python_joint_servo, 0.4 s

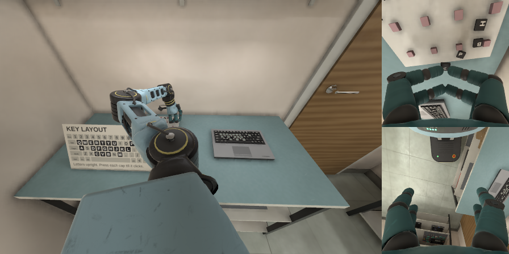R joints 144 19 -89 95 143 -102 -8, 284 -7 1236, 0 0 -100, 0 100 0, 112, tips 19 -66 131, 19 66 131, -19 66 131, -19 -66 131. L joints 93 124 -110 67 -69 72 4, 127 719 844, 25 -10 -96, 40 92 0, 5, tips 19 11 109, 19 -11 110, -19 -7 108, -19 7 108. Torso joints 669. Base. Head 77 42. Camera 69 84 1375, 16 72 -68, 98 -22 0
right.servo_j([2.509, 0.327, -1.558, 1.657, 2.500, -1.773, -0.134])
right.gripper.move(0.112)
right.move_thumb(0.019, -0.066, 0.131)
right.move_index(0.019, 0.066, 0.131)
right.move_middle(-0.019, 0.066, 0.131)
right.move_ring(-0.019, -0.066, 0.131)
left.servo_j([1.626, 2.167, -1.913, 1.167, -1.197, 1.249, 0.068])
left.gripper.move(0.005)
left.move_thumb(0.019, 0.011, 0.109)
left.move_index(0.019, -0.011, 0.110)
left.move_middle(-0.019, -0.007, 0.108)
left.move_ring(-0.019, 0.007, 0.108)
torso.move(0.669)
base.move(0.000, 0.000, 0.000)
head.move(1.350, 0.740)

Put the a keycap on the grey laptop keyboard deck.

right.servo_j([2.509, 0.326, -1.557, 1.656, 2.500, -1.773, -0.134])
left.servo_j([1.585, 2.041, -1.851, 1.316, -1.259, 1.435, -0.494])
left.gripper.move(0.000)
left.move_thumb(0.019, 0.007, 0.107)
left.move_index(0.019, -0.005, 0.106)
left.move_middle(-0.019, -0.004, 0.106)
left.move_ring(-0.019, 0.004, 0.106)
head.move(1.348, 0.740)
